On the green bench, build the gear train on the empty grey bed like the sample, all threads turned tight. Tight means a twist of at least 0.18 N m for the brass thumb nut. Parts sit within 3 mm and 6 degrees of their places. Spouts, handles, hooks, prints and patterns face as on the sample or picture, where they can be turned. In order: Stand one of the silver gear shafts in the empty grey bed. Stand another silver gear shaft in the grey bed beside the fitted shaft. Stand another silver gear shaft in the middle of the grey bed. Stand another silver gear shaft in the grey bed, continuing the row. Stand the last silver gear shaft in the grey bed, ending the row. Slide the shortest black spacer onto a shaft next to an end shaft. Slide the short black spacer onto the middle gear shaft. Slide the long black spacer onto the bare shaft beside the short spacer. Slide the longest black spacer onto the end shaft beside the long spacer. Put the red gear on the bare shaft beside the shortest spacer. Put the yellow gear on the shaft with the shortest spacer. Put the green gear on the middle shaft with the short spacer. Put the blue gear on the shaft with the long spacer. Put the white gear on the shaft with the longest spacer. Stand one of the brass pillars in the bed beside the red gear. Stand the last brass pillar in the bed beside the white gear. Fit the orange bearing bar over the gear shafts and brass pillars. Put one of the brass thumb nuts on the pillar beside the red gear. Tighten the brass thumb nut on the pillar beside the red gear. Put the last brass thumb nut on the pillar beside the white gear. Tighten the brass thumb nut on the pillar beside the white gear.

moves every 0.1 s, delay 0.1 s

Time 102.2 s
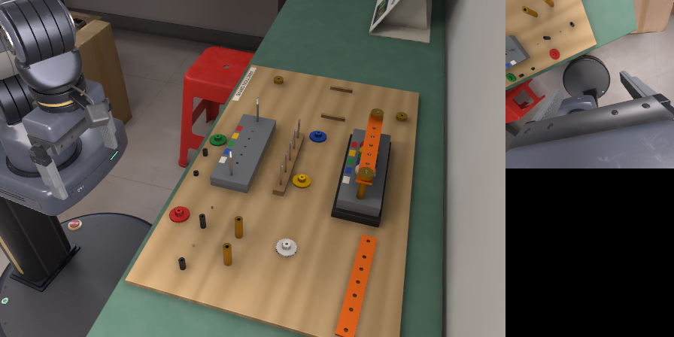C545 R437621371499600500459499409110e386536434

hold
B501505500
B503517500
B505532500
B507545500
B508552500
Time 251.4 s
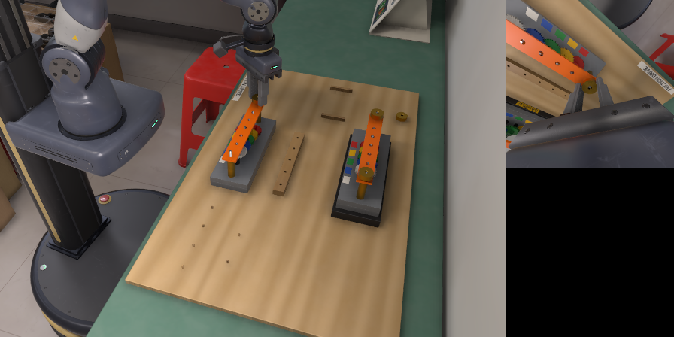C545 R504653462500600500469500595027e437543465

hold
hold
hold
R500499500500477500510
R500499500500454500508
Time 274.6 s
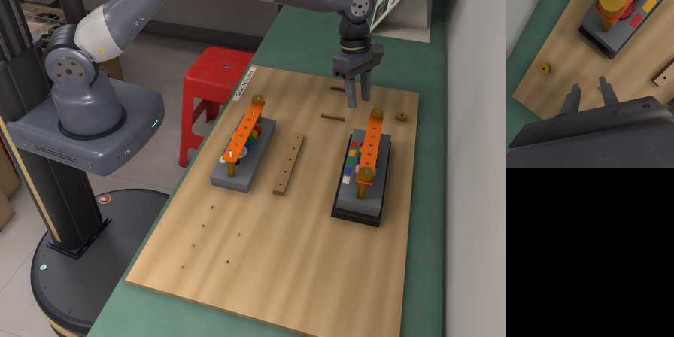C545 R569661467519595477426499433038e479577474

R528506503498481496500
R528506503498481496500
R528507504498481496500
R528507505498482496500
R528507504498481496500
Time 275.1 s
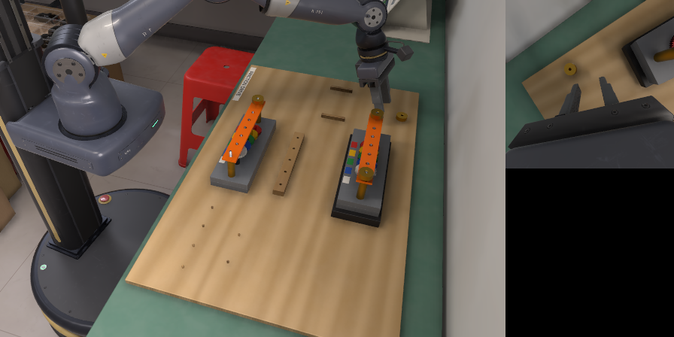C545 R585665470533593482454499411038e485588474

R524506504499483496500
R520505503500486496500
R513503502500491497500
R505501501
hold
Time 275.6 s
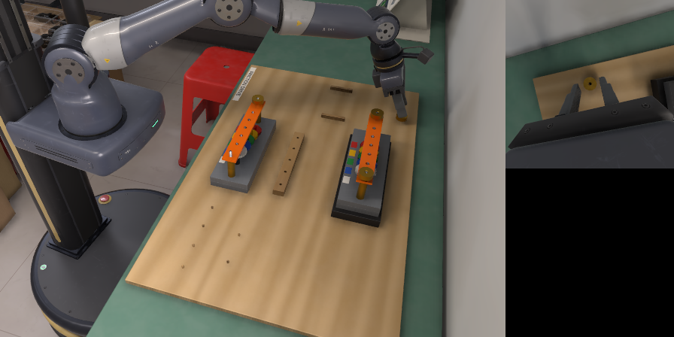C545 R596669471541591490477499403038e489597472

R499499499500500500500
R499499499
hold
hold
hold
R498498500
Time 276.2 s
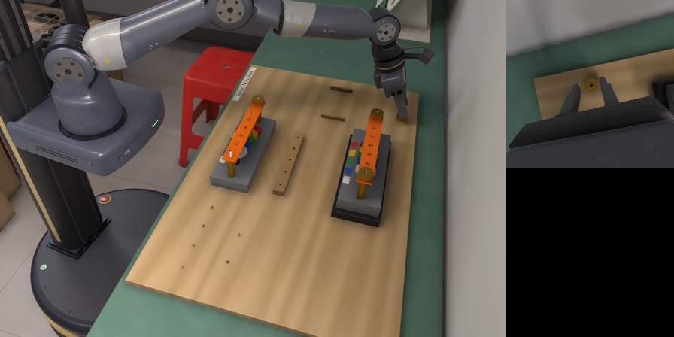C545 R596669471541591490477499403038e489597472

hold
hold
hold
R499505499
R499512498
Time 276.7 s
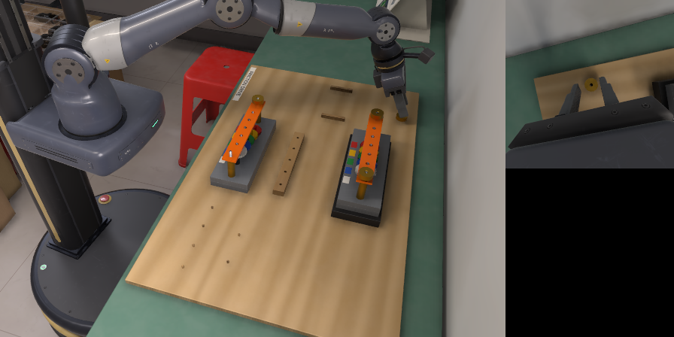C545 R596669472541591490477499403038e489597473

R499513498
R499509499500500500500
hold
hold
R499499500500500500462
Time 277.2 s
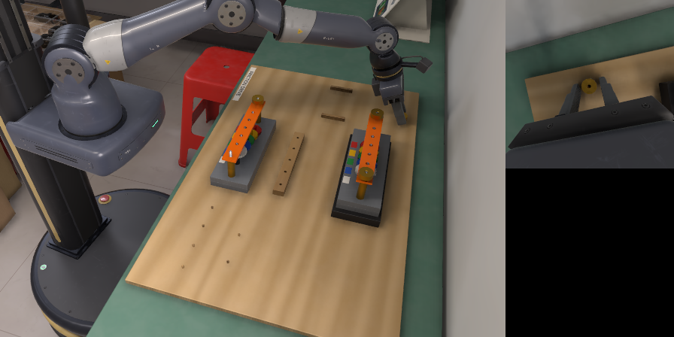C545 R596674471541591490477499403038e490599472

hold
hold
hold
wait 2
R498485499
R495473498500499500500
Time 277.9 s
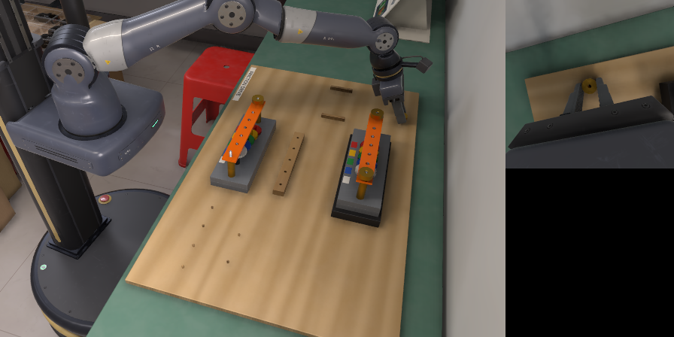C545 R596674471540591490477499403027e490598472

R483471491500495500500
R469476483500491500500
R459479478500489500500
R454481476500488500500
R453483475500487500500
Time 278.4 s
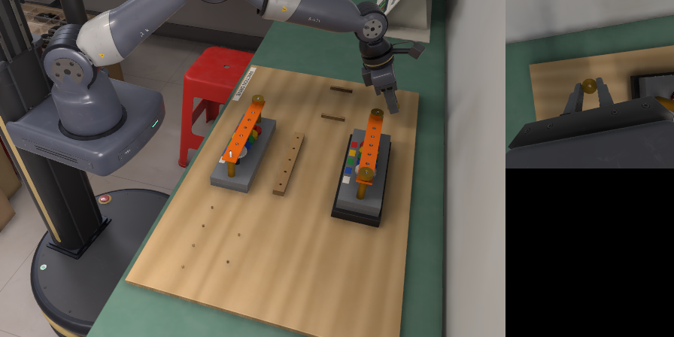C545 R582661464542591495491499400027e477573466

R452484474500486500500
R451486475500486501500
R451488475500486501500
R451490474500486500500
R451491474500486500500
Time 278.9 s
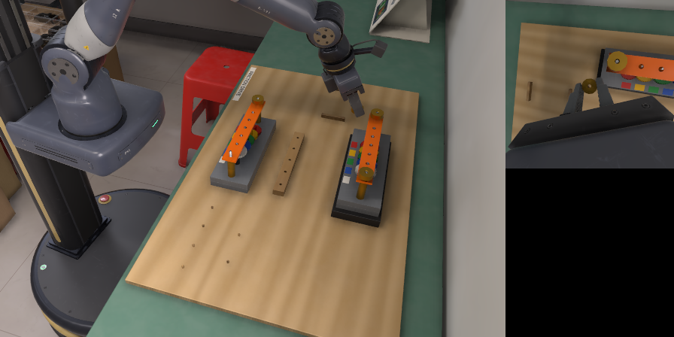C545 R553653449542590507519499402027e458555457

R451491474500486501500
R451491474500486501500
R450492474500486500500
R451492474500486500500
R451492474499486500500
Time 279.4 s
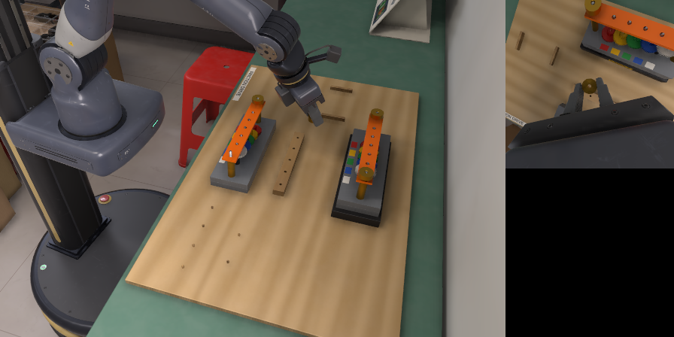C545 R529649436539590517542499409027e441546451

R451493474499486500500
R451493474500486501500
R451493473500486501500
R451494474499486501500
R454496475499487500500
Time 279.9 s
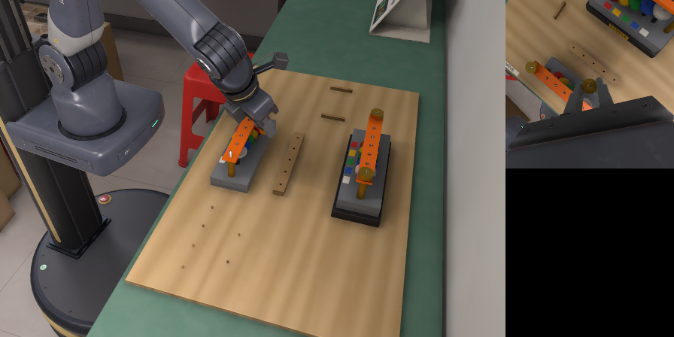C545 R503645423533590526563499423027e427541448

R466504482500490500500
R480510489500494501500
R492509495
R497503498
hold
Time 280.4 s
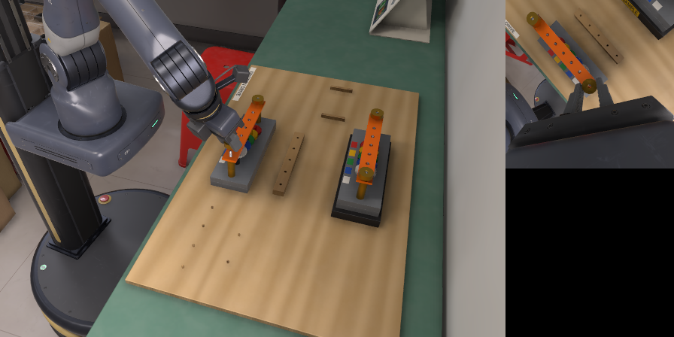C545 R490647416530591530573499431027e425541445

hold
R500500500500499500500
hold
R500501501500500500500
R499505501
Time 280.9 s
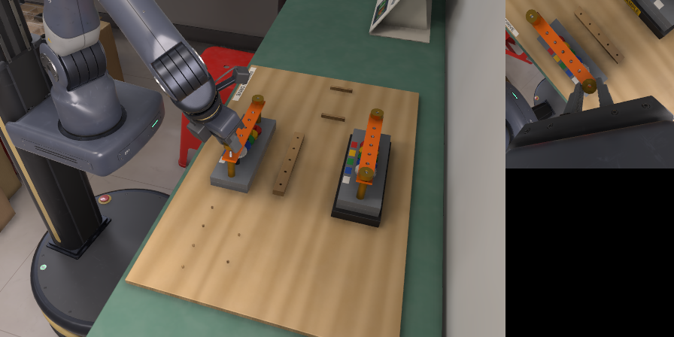C545 R490648416529591530573499432027e426542445

R498508501
R499508500
R499507500
R499507501
R500506500
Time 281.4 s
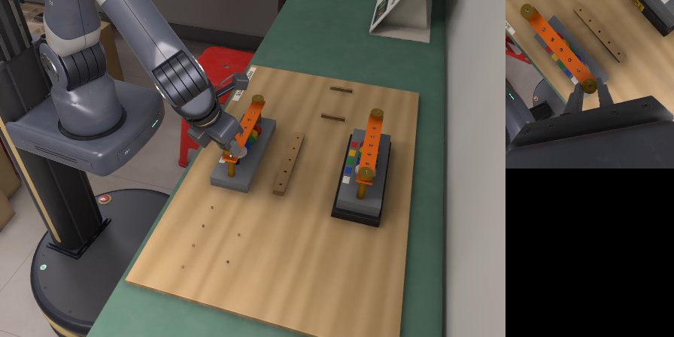C545 R490652417529591530573499432027e427542443

R500503500
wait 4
R500500500
hold
hold
R500500500500500500512
hold
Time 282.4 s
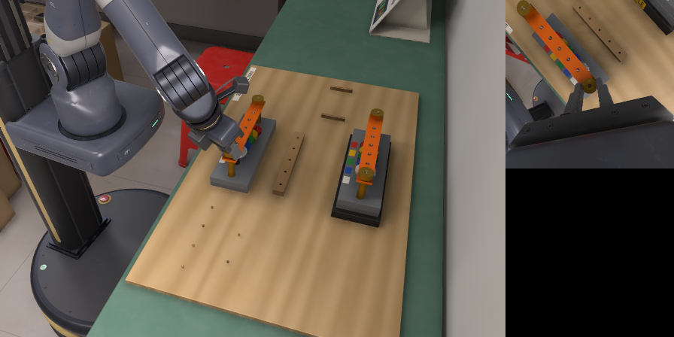C545 R490653416529591530573500432034e428543443

hold
hold
R499499500497500503500
R499499499491500508500
R499499499487500512500
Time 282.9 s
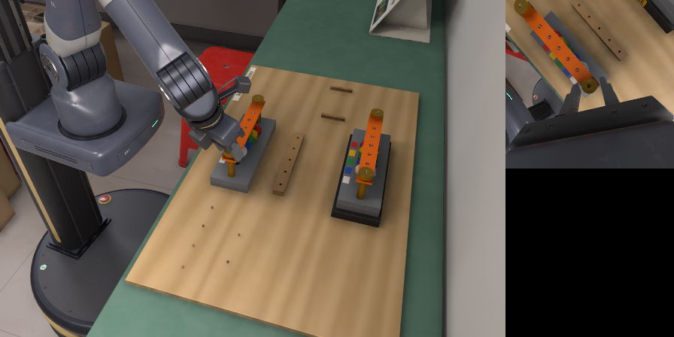C545 R490653416524594525573500432039e428542445

R499500500486500513500
R500500500486500513500
R500499500486500513500
R499500500488489510500
R499500500494469504500
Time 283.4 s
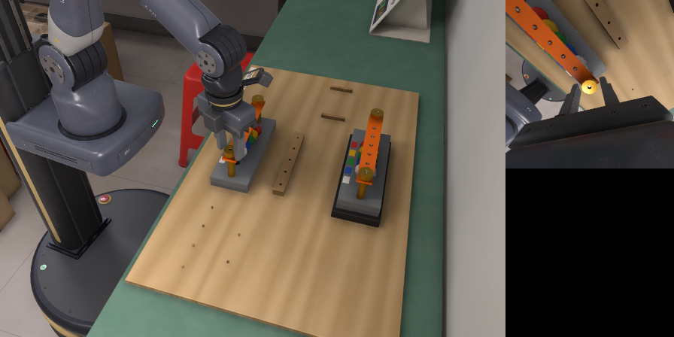C545 R490653416501600500578499437039e431542450

R499500500499454501500
R499499500500449500500
R499500500500450499500
R499500500500450499500
R500500500500450500500
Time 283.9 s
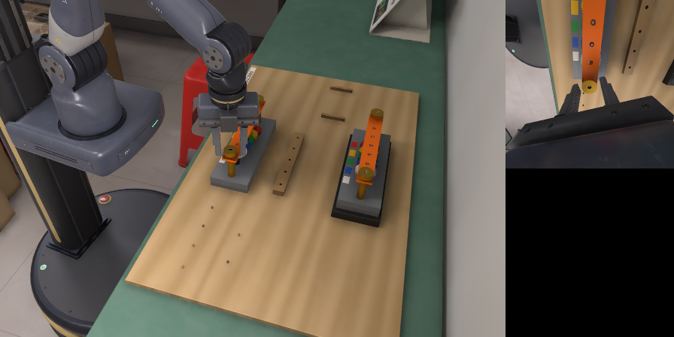C545 R490653416500600500595500532039e431542450

R500499500500449500500
R499499500500460500500
R499499500500481499500
hold
R499500500500500500500
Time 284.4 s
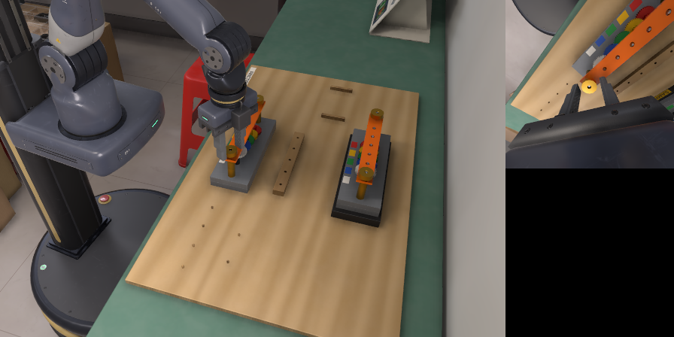C545 R490653416501600500571500570039e431542450

hold
R500500500500500500461
hold
R499501500
R499501500
hold
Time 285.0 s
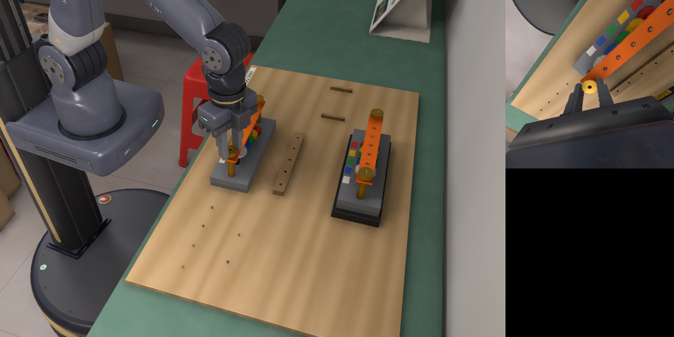C545 R490653416501600500571500571027e432542450

hold
R499502500500523501500
R499502500500546501500
R499501500500554500500
R499501500500555500500
R500501500501555500500
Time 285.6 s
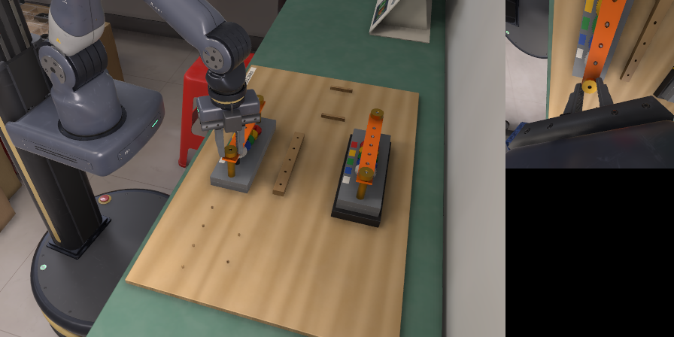C545 R490653416500600499600500505026e432542450

R500501500501556500500
R500501500501555500500
R500501500500555500500
R500501500500556500500
R500501500501556500500
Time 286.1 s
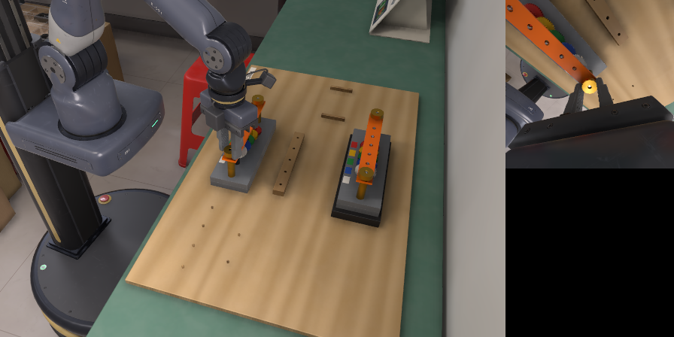C545 R490653416500600499555500417026e432542450

R500501500501555500500
R500501500501556500500
R500501500501555500500
R500501500501555500500
R500501500501556500500
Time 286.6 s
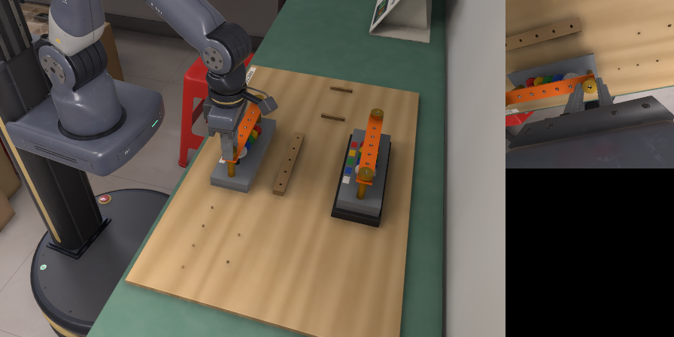C545 R490653416500600500458500409026e432542450

R500501500501556500500
R500501500501556500500
R500501500501556500500
R500501500500556500500
R500501500500555500500
